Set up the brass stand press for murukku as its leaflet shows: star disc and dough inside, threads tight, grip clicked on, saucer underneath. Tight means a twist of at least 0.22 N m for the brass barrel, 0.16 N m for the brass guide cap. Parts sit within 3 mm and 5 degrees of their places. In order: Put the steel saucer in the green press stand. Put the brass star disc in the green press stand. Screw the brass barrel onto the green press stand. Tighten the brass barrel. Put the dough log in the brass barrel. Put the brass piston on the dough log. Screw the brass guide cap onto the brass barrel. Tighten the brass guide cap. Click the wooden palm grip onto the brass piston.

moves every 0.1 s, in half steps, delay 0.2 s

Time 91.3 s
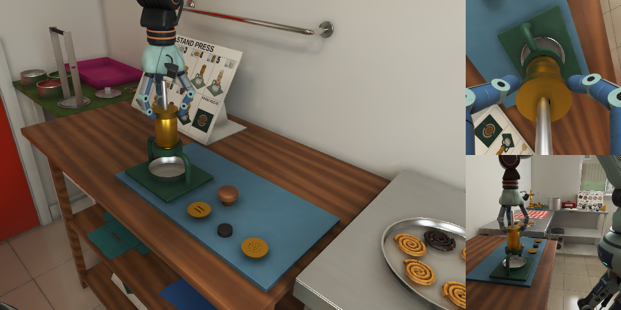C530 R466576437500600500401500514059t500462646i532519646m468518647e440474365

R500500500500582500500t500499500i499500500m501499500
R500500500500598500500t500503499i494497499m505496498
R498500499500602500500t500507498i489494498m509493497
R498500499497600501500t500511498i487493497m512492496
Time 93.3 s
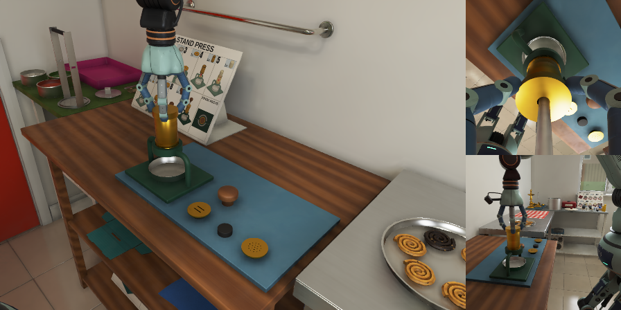C530 R466576437500600500582500443054t500465646i531518646m470517646e440474365

R500498500500602500500
R502498501497602501500
R502498501497594501500
R502498501500560500500
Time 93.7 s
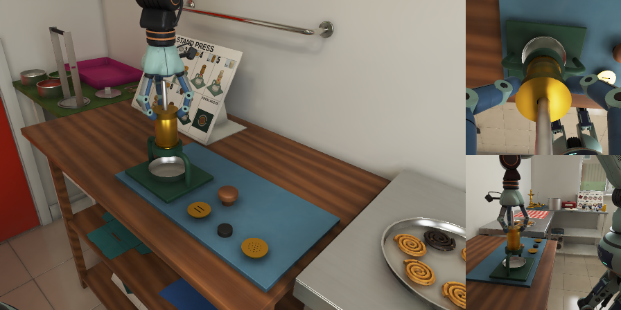C530 R466576437500600500528501404054t500465646i531518646m470517646e440474364

hold
R500498500500504500500
hold
hold
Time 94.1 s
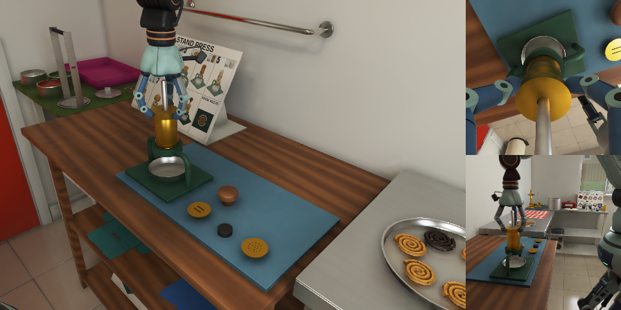C530 R466576437500600500492500400054t500465646i531518646m470517646e440474365

R502498501500496500500t500507498i492494497m508493497
R502498501500492500500t500502499i497498499m503498499
R500498500500492500500t500499500i501500500m499501500
R500498500500484500500t500497500i503501500m498502500
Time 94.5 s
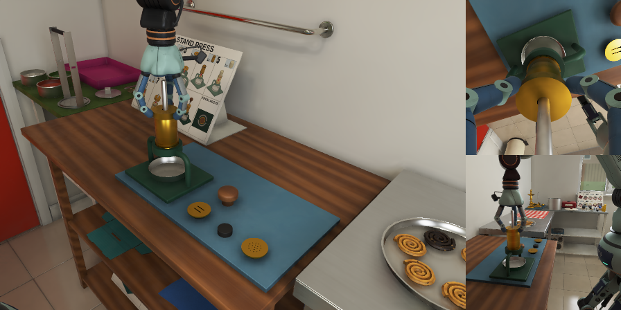C530 R466576437500600500494500400055t500464646i530518646m469517646e440474365

R500500500500448500500t500496500i504501500m497502500
R500500500502410501500
R500500500502394501500
R500500500500394500500i501501500m498501500
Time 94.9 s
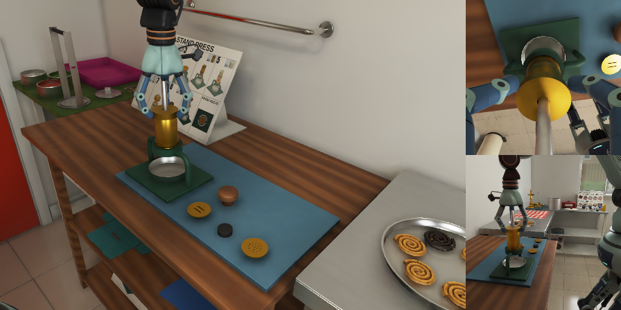C530 R466576437500600500523500403061t500461646i534519646m467519647e440474365

R500500500500392500500m499501500
R500502500502390501500t500499500m499501500
R500500500502390501500
R500500500500390500500i501500500
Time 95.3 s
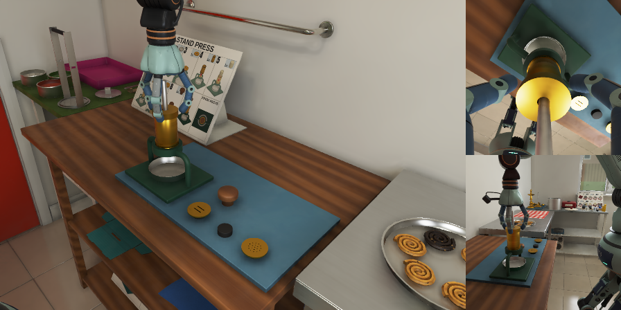C530 R466576437500600500587500450064t500460646i535520646m465520647e440474365

R500500500500392500500
R500500500502390501500
R500500500502392501500
R500500500500390500500
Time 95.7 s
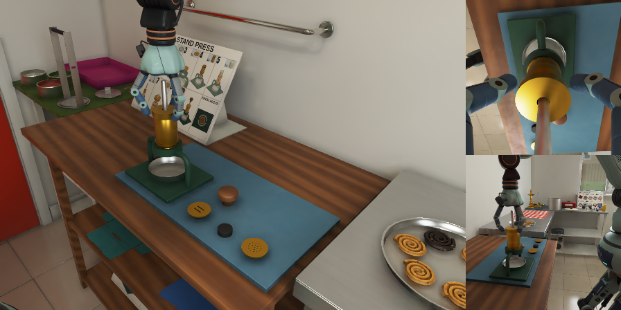C530 R466576437500600500595500531065t500459646i535520646m465520647e440474365

R500500500500390500500
R500500500502390501500
R500500500502392501500
R500500500500390500500
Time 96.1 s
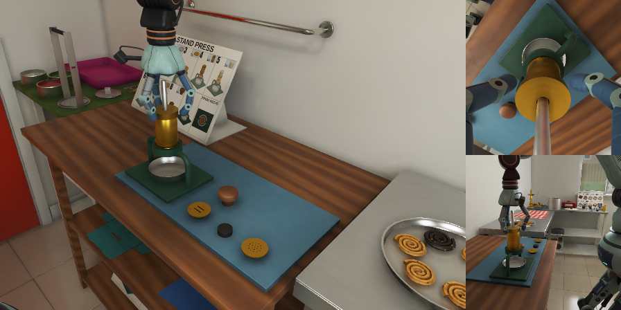C530 R466576437500600500541500591065t500459646i535520646m465520647e440474365

R500500500501390498500
R500500500502390501500
R500500500502392501500
R500500500500392500500
